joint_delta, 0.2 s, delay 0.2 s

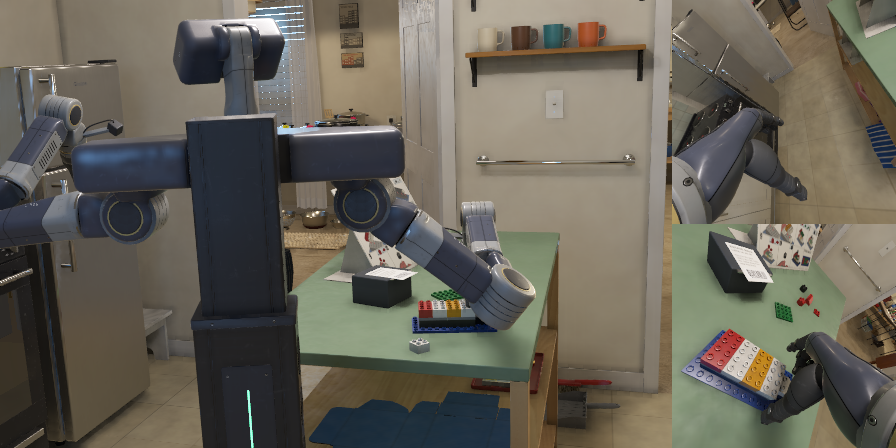R joints 102 55 -81 104 57 -68 0, 412 -453 875, 1 1 -100, 99 -10 1, 71, tips 15 -12 123, 15 105 124, 6 43 74, -10 40 66, -21 39 60. L joints 84 89 -48 105 87 -96 19, 413 378 1136, 0 0 -100, -100 0 0, 96, tips 15 12 123, 21 -106 124, 4 -106 125, -13 -107 122, -28 -104 102. Torso joints 549. Base. Camera -1358 -135 1426, 98 -1 -20, -2 -100 -5

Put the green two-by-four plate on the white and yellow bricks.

R477467458590425472606476t500517499i500485500m500500500l500500500 B500500500
